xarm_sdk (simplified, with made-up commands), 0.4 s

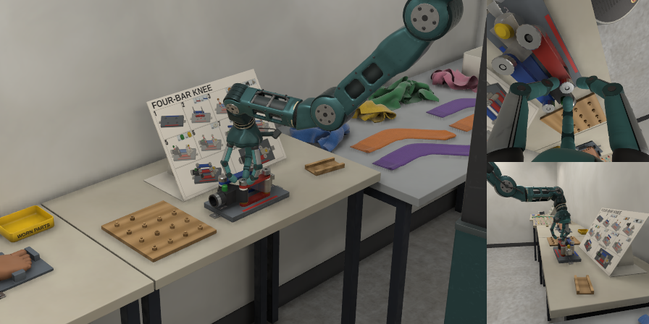R 572 28 102, -6 15 -99, -36 92 16, 33, tips 0 -25 152, 21 12 153, -22 12 152. Base. Camera -598 1562 1052, 55 -72 -42, -80 -60 -1
arm.set_servo_cartesian([572.1, 27.5, 101.8, 170.7, -0.2, -158.4])
arm.set_gripper_position(190)
arm.move_thumb(0.0, -24.9, 152.3)
arm.move_index(21.3, 12.3, 152.5)
arm.move_middle(-21.5, 12.4, 152.2)
base.move(0.0, 0.0, 0.0)

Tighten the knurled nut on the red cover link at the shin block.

arm.set_servo_cartesian([571.6, 27.0, 101.2, 170.7, -0.2, -119.7])
arm.set_gripper_position(189)
arm.move_thumb(0.0, -25.0, 152.3)
arm.move_index(21.1, 12.0, 152.5)
arm.move_middle(-21.2, 12.1, 152.3)
